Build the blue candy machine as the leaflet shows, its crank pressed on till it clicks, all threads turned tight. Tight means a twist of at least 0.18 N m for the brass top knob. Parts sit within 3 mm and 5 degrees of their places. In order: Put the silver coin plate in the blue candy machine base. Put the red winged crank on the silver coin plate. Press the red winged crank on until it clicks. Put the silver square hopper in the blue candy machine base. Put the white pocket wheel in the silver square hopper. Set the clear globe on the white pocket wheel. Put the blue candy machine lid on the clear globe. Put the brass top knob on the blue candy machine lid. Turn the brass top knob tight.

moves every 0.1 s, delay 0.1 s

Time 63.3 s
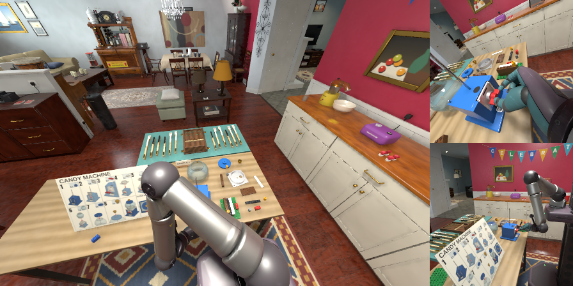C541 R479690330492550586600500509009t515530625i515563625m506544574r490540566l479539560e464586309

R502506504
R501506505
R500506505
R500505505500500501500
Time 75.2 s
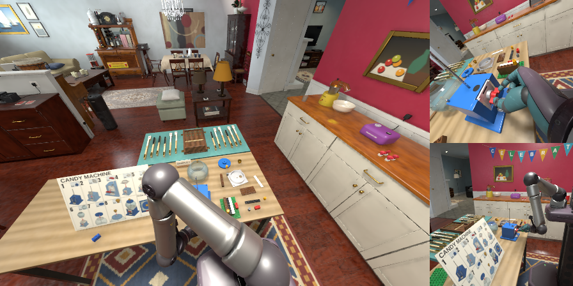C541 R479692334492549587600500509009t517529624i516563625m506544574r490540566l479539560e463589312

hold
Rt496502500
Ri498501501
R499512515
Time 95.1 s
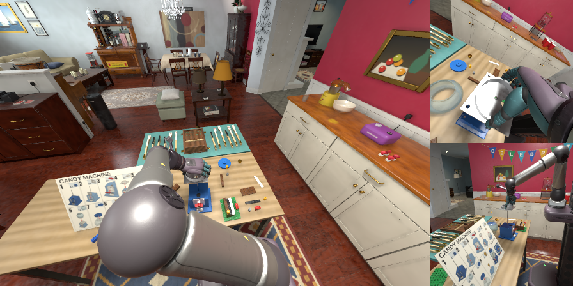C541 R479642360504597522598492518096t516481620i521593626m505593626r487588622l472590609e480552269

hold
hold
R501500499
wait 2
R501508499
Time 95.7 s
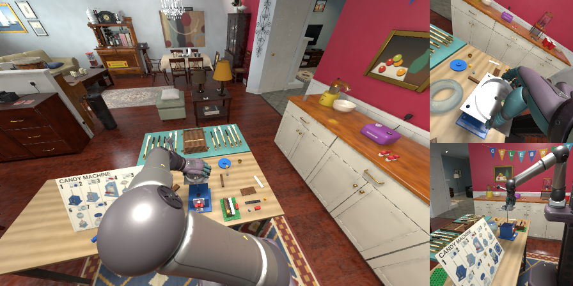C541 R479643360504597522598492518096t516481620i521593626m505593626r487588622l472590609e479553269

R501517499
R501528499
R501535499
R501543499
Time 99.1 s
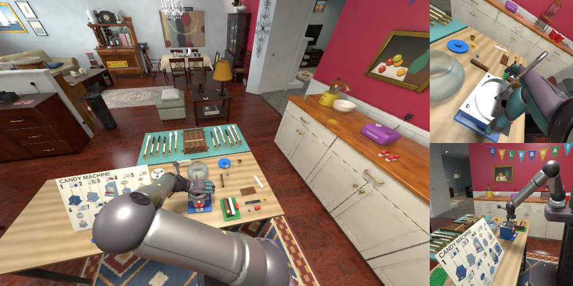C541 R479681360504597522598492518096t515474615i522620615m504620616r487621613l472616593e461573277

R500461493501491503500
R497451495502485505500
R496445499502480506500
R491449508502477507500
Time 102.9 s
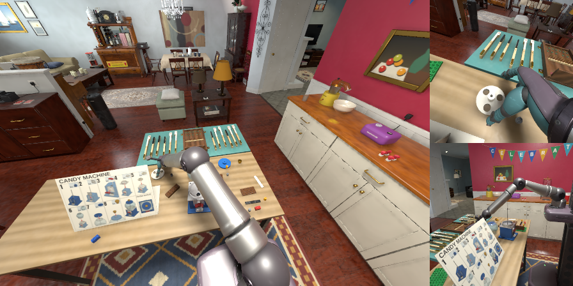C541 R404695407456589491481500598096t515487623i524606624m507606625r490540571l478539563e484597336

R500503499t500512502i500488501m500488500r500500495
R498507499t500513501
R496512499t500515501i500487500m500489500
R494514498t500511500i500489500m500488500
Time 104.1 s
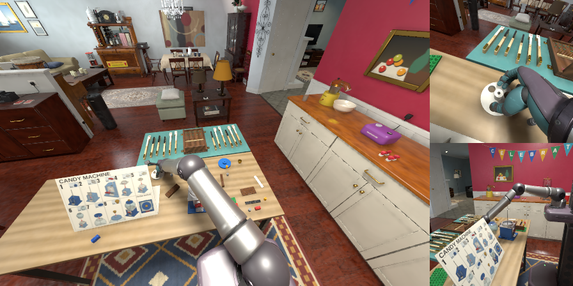C541 R399705407456589491481500598040t515519625i524573625m506573626r490540566l479539560e479607335

Rt500505500i500495500m500495500r499500500l500500499
R501500499t500504500m500495500r500500501
Rt500502501i500497501r500500501l500500501
Rt500504500i500495500m500495500
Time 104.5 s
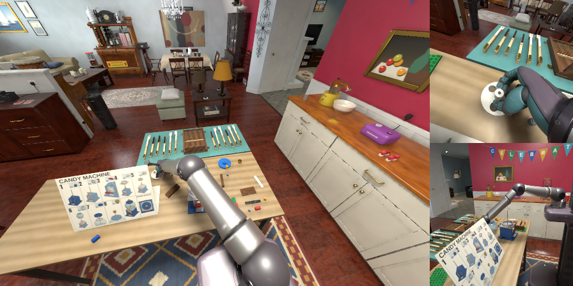C541 R399705407456589491481500598029t515524624i524569625m506568625r490540566l478539559e479607335

Rt500504500i500494500m500495500
Rt500505500i500494500m500495500
Rt500505500i500494500m500495500
Rt500504500i500494500m500495500
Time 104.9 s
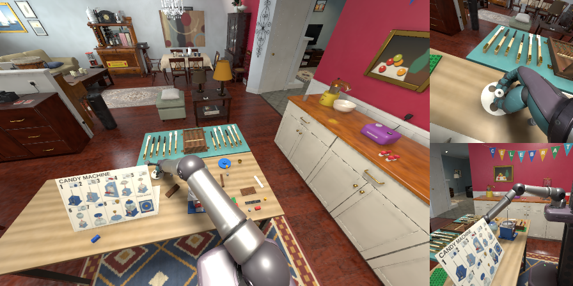C541 R399705407456589491481500598018t515529625i524562626m506562625r490540566l478539560e479607335

Rt500501500i500498500m500499500
Rt500509497i499496498m500497498r500500499l501500499
Rt501518494i498493496m499494496r500500497l501500497
Rt502523492i498490496m499491496
Rt502521493i498489496m499491496r500500497l501500497
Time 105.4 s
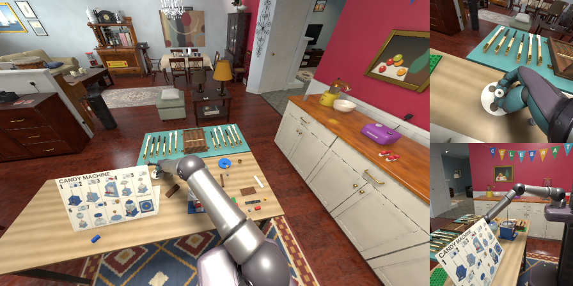C541 R399705407456589491481500598015t515531624i524560625m506560625r490540565l479539559e479607335

Rr500500497l501500498
Rl501500498
Rr500500497l500500498
hold
Rm500491496r500501497l500500498
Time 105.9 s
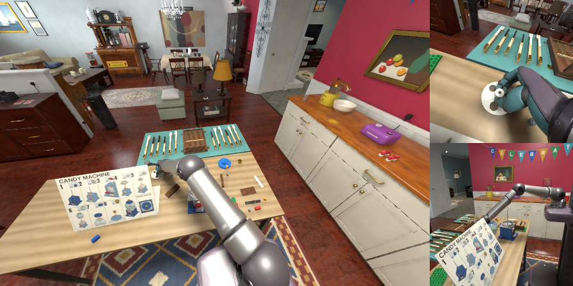C541 R399705407456589491481500598013t515532624i523560625m505560625r490540560l479539554e479607335

R501498499
R501491499
R502481499r500501498l500501499
R505465499
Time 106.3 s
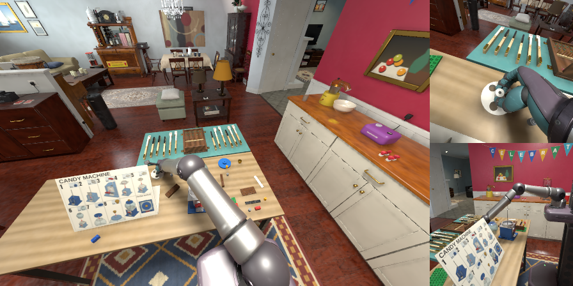C541 R399704407456589491481500598013t515532624i523560625m506560625r490541558l479539553e479606335

R510450498t501513496i499492498m500494498l500501499
R519437495r499501499l500501499e524443496
R529431491t501516495i499491497m500493497e533435493
R538429488t502518494i498490496m500491496r499502499l500501499
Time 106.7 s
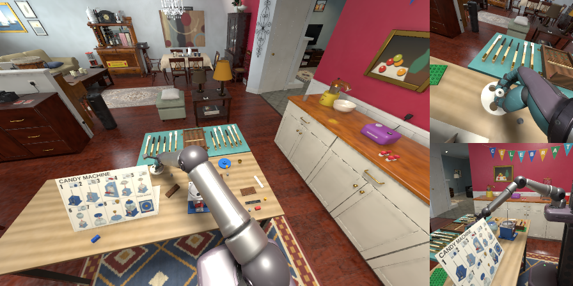C541 R403687406455589491481500598014t515532624i524560626m506560625r490542556l478541551e483594334

R543431485499500499500t502520493i498489496m500490496
R546433483
R549436481m500491496
R552438478
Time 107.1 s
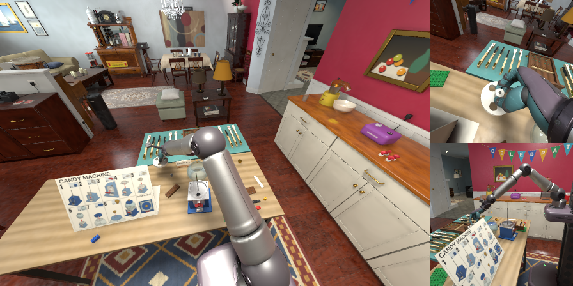C541 R417664402456589491482501598013t515532624i524559625m506560625r490543556l478542551e496571329

R555441475
R557444473
R558447470
R560451467499500499500
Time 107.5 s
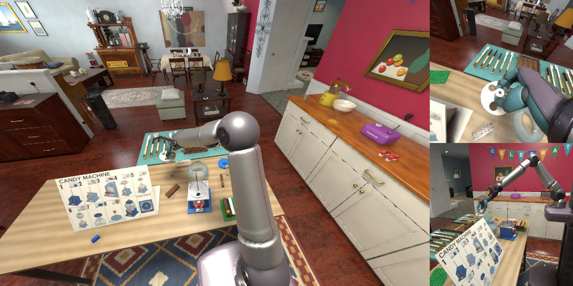C541 R437642393456589491482500598013t515532624i524559625m506560625r490543556l478542551e519550316

R561456463
R562463459
R562471455
R557483455e534481439
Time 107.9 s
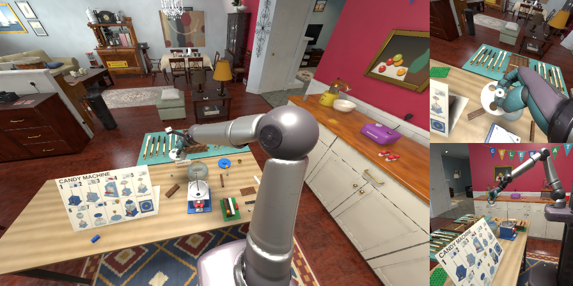C541 R458628380457590491482501598013t515532624i524559625m506560625r490543556l478542551e537540299

R550493456499500500500e519485440
R542504458e506488445
R535516461
R528524466
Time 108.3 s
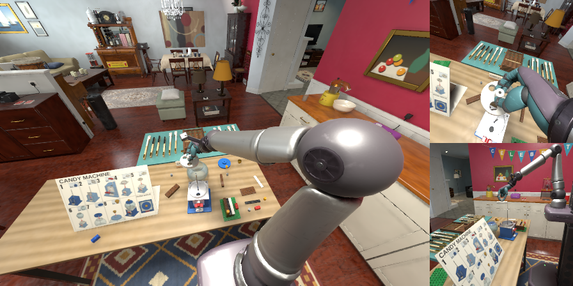C541 R471627368457590491483501598013t515532624i524559625m506560625r490543556l478542551e541536284

R518527478
R510523488
hold
R501507499
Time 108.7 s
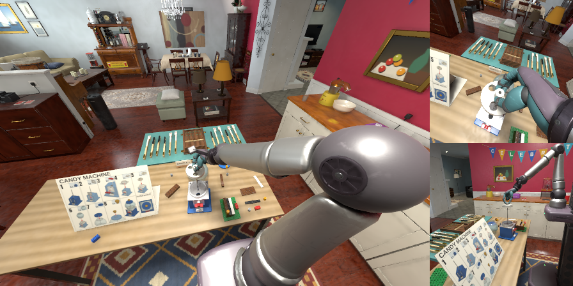C541 R477635360457590491482502598013t515532624i524559625m506560625r490543556l478542551e544536280

hold
hold
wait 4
R500501500
hold
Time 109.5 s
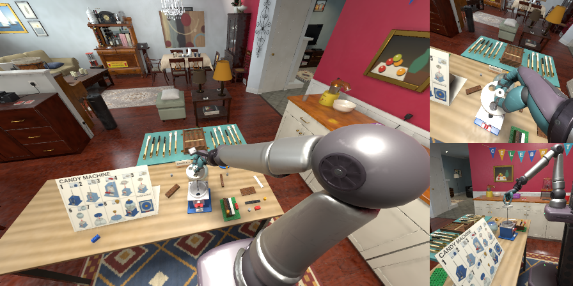C541 R477636360457590490482502598013t515532624i524559625m506560625r490543556l478542551e545536281

hold
hold
R500501500500501500500
R500502500501501498500
R499503500501501496500
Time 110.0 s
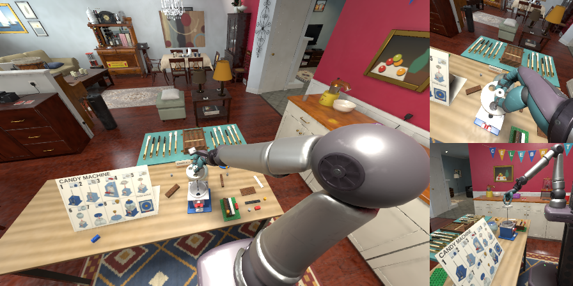C541 R477636360457590491483502599013t515532624i524559625m506560625r490543556l478542551e545536281

R499504500502501495500
R499504500502502495500
R500505500
R500506499
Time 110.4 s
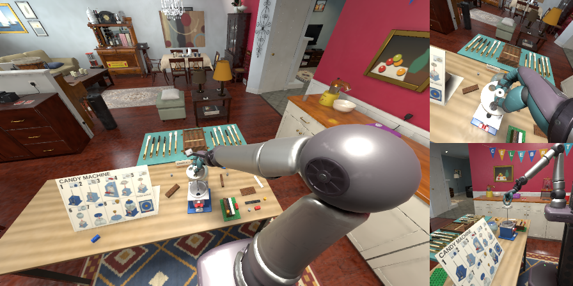C541 R477637360461592493485501599013t515532624i524559625m506560625r490543556l478542551e540535279

R500507499
R501507500t503520493m500490495
R500507500
R501506500
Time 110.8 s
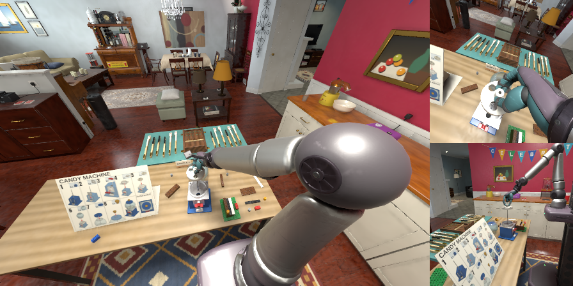C541 R477639360462592494485501599013t516532624i524559625m507560625r490543556l478542551e539535280

hold
hold
hold
R500509499
R500517499
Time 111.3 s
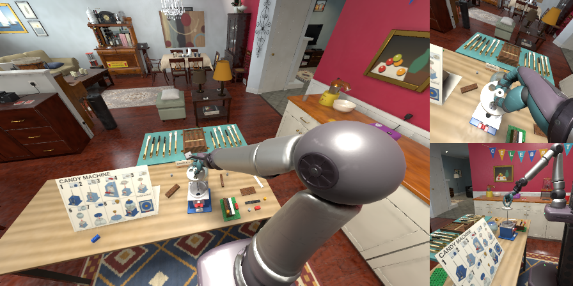C541 R477640360462592494485501599013t516532624i524559625m507560625r490543556l478542551e539536282

R500527499
R500534500
R500542499
R500549499
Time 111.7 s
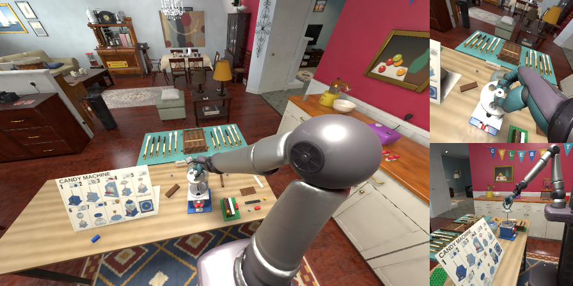C541 R477647360462592494485501599013t516532624i524559625m507560625r490543556l478542551e539537289

R501553499
R501553499500500499500
R501548499
R501540499
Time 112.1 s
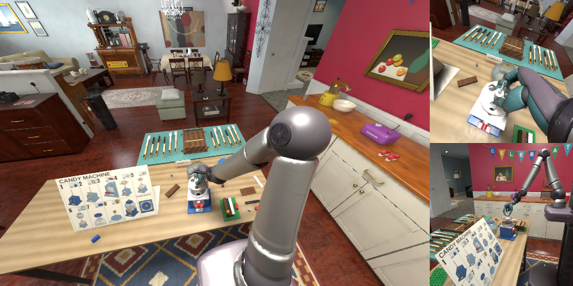C541 R477664360462592493485501599013t516532624i524559625m507560625r490543556l478542551e538543307

R501530499
R501521499
R501512499
hold
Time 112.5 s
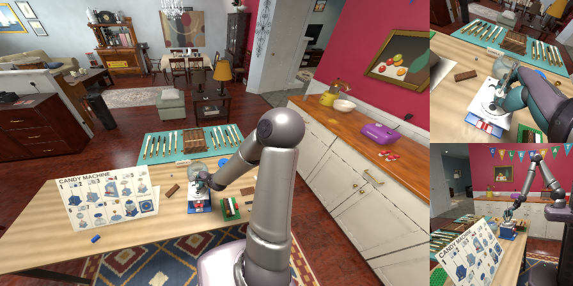C541 R477675360463593493485501599013t516532624i524559625m507560625r490543556l478542551e537551319

hold
Rt501514496i498493498m499494498
hold
hold
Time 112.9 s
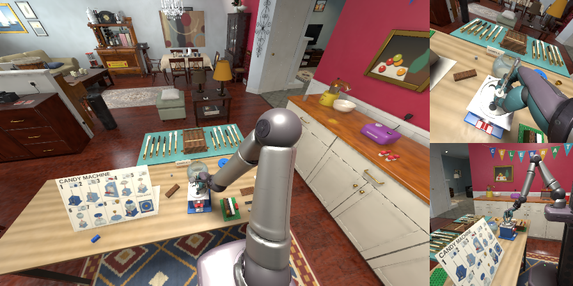C541 R477677360463593494485501599013t516531624i524560625m507560625r490543556l478542551e537552320

hold
hold
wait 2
R501501499500497500500
R501501499500495500500
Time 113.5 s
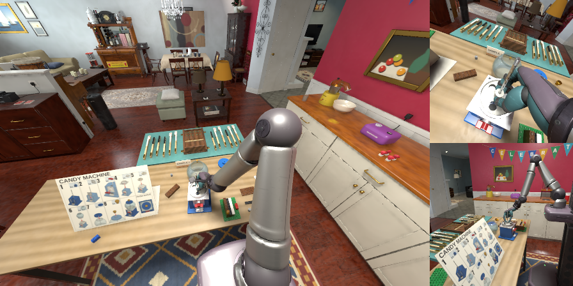C541 R477677360463593494485501599014t516531624i524560625m506560625r490543556l478542551e537552320

R501501499500495500500
Rt500511497i499494498m500495498
Rt500504499i500498499m500498499
Rt500499500i500501500m500501500
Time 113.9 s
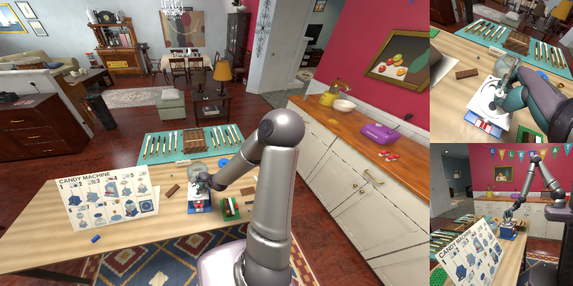C541 R477677360463593492480501598014t516531624i524560625m506560625r490543556l478542551e539552320

Rt500497500i500503500m500503500
Rt500495500i500505500m500505500
Rt500492500i500510500m500510500r500498504l500498504
Rt499495500i500508500m500508500r500499504l500499503
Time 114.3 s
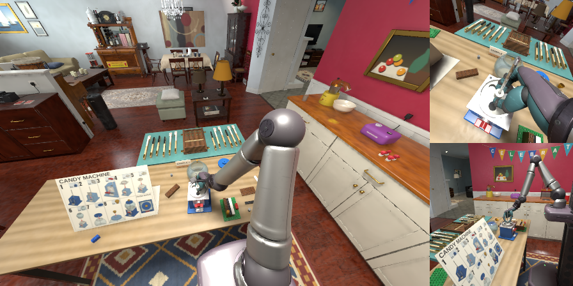C541 R477677360463593492480501598020t516528625i524563625m506563625r490543556l478542551e539552321

Rt499498500i500504500m500504500r500498507l501498506
Rr500500504l501500503
Rr500500503l500500503
Rr500500502l500500502
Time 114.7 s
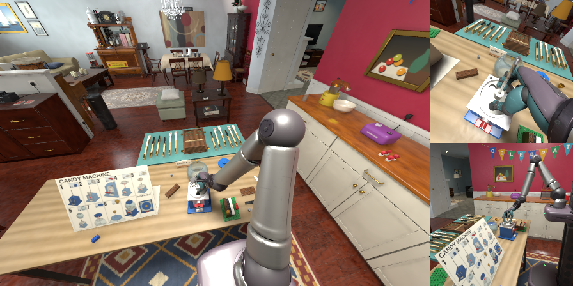C541 R477677360463593492480501598032t515523625i524570625m506570625r490541562l478540556e539552321

Rr500500502
hold
Rr500500502l501500501
hold
Rr500499501
hold
R502496500
R505490500
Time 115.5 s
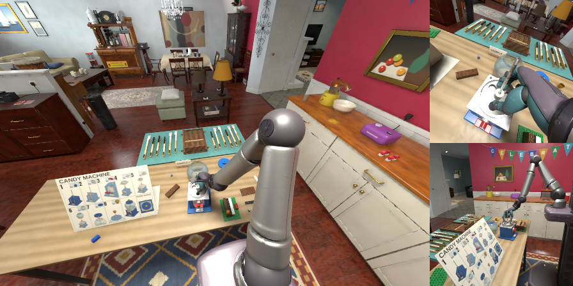C541 R477677360463593492480501598032t515523625i524570625m506570625r490541566l479539559e539552321

R509480503499500499500
R514472508498499496500
R518466519496499493500t500489500i500512500m500512501
R520465531495499489500t500477500i500524500m500524501
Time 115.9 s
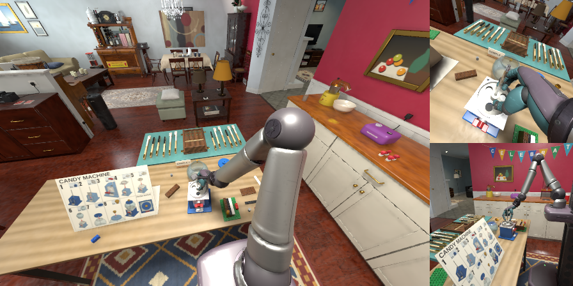C541 R479671361465593491480502598032t515523625i524570625m506570625r490540566l479539559e541548314

R516469544495499487500t500468499i499529500m500534500
R507474554497500485500t500474498i499522499
R495482561500501485500m500514499
R482490564503502485500i500506499
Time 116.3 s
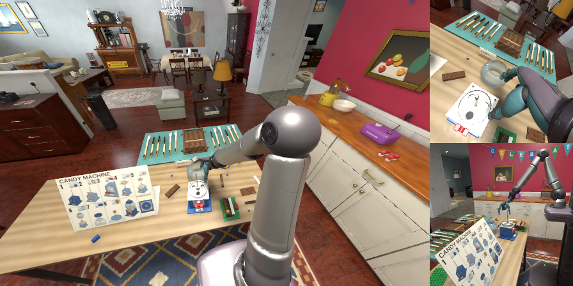C541 R485661374478596485480510597093t515493624i524600626m506602626r490540566l479539559e533543306

R472501561506502486500
R465511554509502488500
R466521542510502490500
R472529528510502493500
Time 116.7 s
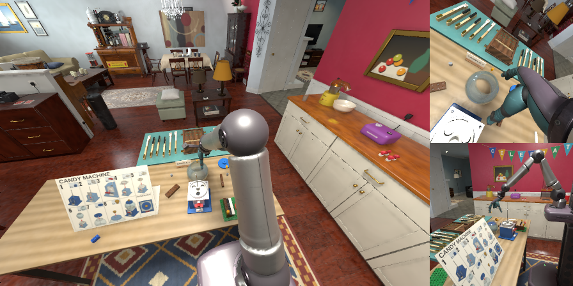C541 R478659395493599490483509598096t515488623i524606624m506606625r490540566l479539559e513549312

R482531516508502496500
R491528507
R498520502
R501512500
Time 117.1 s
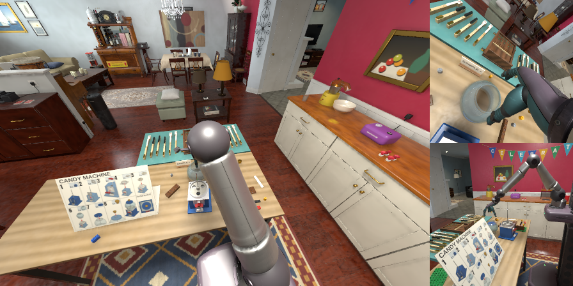C541 R471669403500600499486501599096t515488623i524606624m506606625r490540566l479539559e496557315

R502506499501500500500
hold
hold
hold
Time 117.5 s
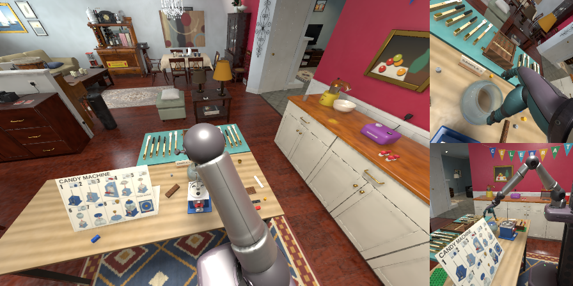C541 R470671403500600500486500599096t515488623i524606624m506606625r490540566l479539559e494559315

R501507499
R500514499
R500522499
R500525499
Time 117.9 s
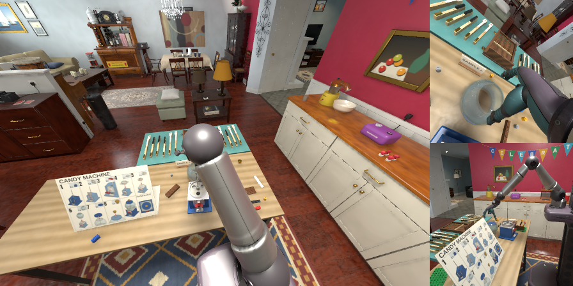C541 R470673403500600500486500599096t515488623i524606624m506606625r490540566l479539559e493560316

R501525499
R501520499
R502513499
hold
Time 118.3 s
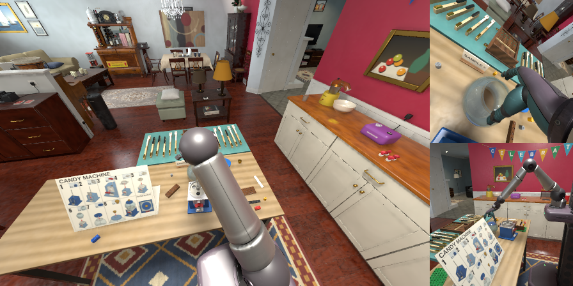C541 R470681403500600500486500599096t515488623i524606624m506606625r490540566l479539559e490565319

hold
Rt500504501i500493501m500495500
hold
Rt500508501i500493501m500495500
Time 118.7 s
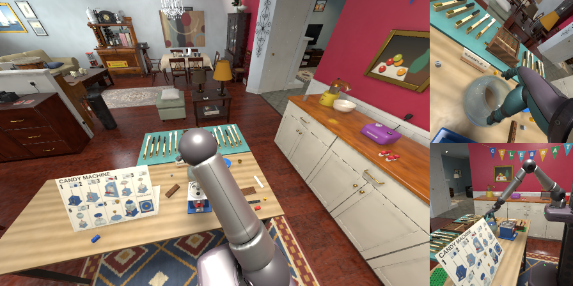C541 R470683403500600500486500599096t515489623i523604625m506605625r490540566l479539559e490566320

Rt500507501i500495500m500495500
Rt500506500i500495500m500495500
Rt500499500i500496500m500495500
Rt500498500i500499500m500495500
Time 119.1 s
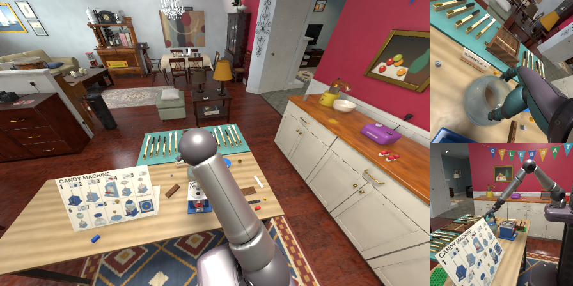C541 R470683403500600500486500599085t515497624i523595626m506598625r490540566l479539559e490566320

Ri500501500m500495500
Rm500495500
Rm500499500
Rt500511502i500495501m500496500r500500499
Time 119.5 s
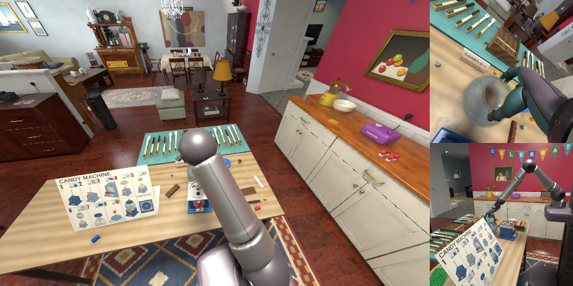C541 R470683403500600500486500599085t515494624i523595625m506593625r490540566l479539559e490566320

Rt500523502i500489501m500490499r500500497l500500498
Rt501532501i499485501m500485499
Ri499486500r500500497l501500497
Ri499486500m500484498r500500497
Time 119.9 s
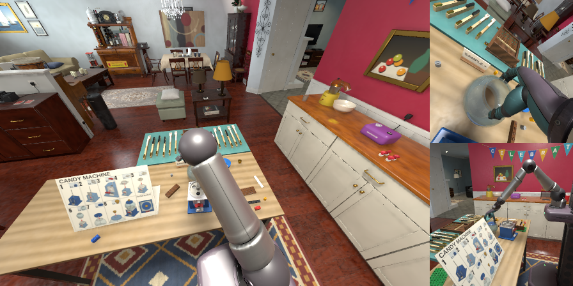C541 R470683403500600500486500599079t515498625i524592626m506593625r490540562l479540556e490566320

Rl501501498
Rr500500497l500500498
Rl500500498
Rr500501497l500500498
R501496499
R501488500r500501498l500501498
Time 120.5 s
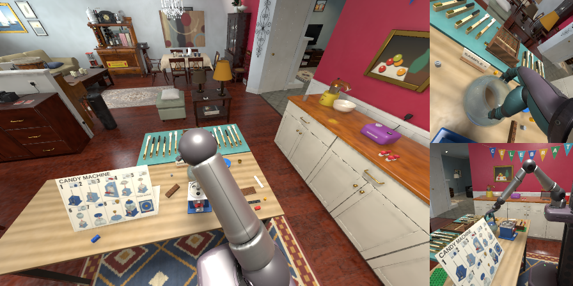C541 R470683403500600500486500599079t515498625i524592626m506592625r490541559l479540553e490566320

R501474499
R502459497500498501500r500501498
R504445493499496501500
R506433489499494502500
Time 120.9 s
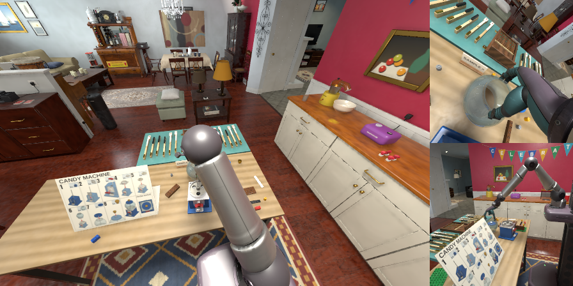C541 R471671403499600500484500599079t515498625i524592626m506592625r490542556l478541552e496558315

R508426485499493502500
R508423481499493502500
R509424477499493501500
R509425473499494501500
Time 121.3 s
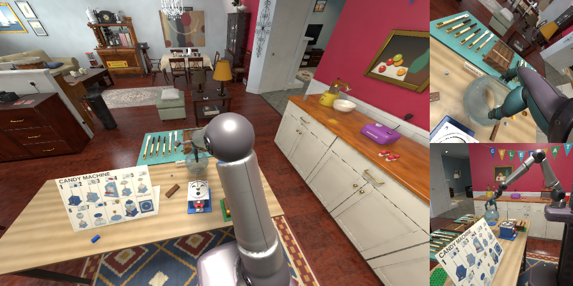C541 R473646397497600499476501597079t515498625i524592626m506592625r490542556l478541551e511545304

R508426469499494501500
R508428465499495501500
R508432459499495500500
R507436453499496500500
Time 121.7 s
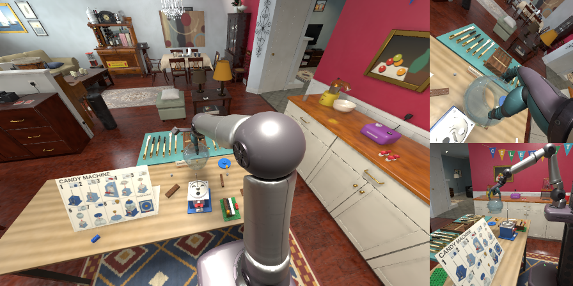C541 R475624388497600498471501596079t515498625i524592626m506592625r490542556l478541551e520538292

R505447448500497499500
R504461446
R502480449501499498500
R501498456501500498500
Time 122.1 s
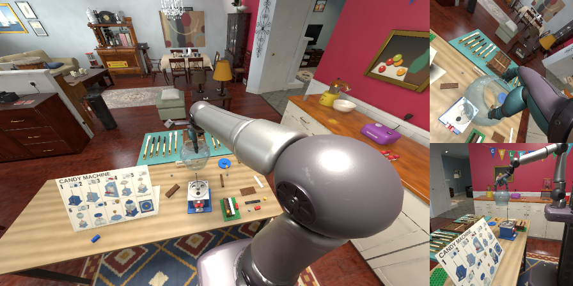C541 R477607371498600499468501595079t515498625i524592626m506592625r490542556l478541551e530534273

R500511467501501498500
R500518480
R500516491
R500511497
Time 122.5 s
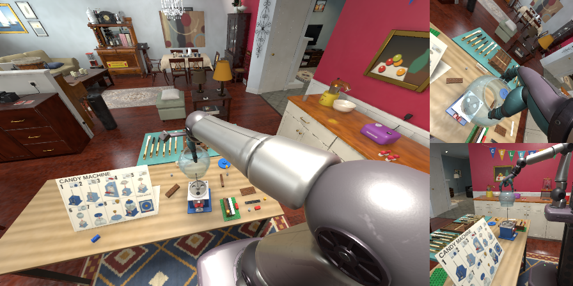C541 R476610361500600500469500595079t515498625i524592626m506592625r490542556l478541551e534534265

hold
hold
hold
R501507499
R501514499
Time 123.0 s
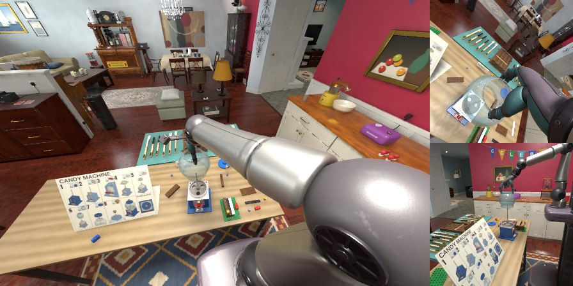C541 R476612360500600500469500595079t515498625i524592626m506592625r490542556l478541551e534534265

R501522499
R501528500
R501537500
R501545499
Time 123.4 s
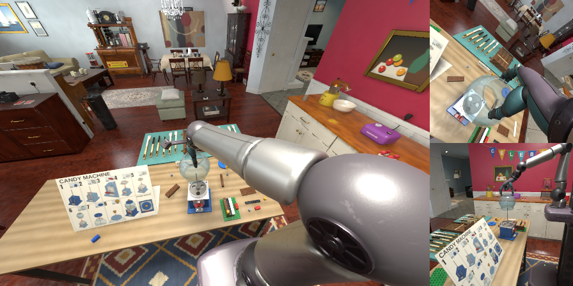C541 R476618360500600500469500595079t515498625i524592626m506592625r490542556l478541551e533534267

R501551499
R502554499
R502554499
R501552499t501528500m500485499r500501499l500501499
